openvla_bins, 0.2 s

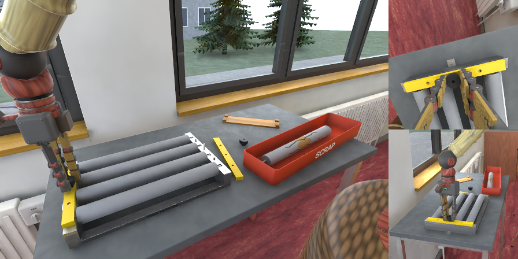R -304 116 493, 3 89 46, -26 -44 86, 28. Camera 1254, -3 -89 -46

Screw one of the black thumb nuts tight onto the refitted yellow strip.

128 128 128 130 154 142 33
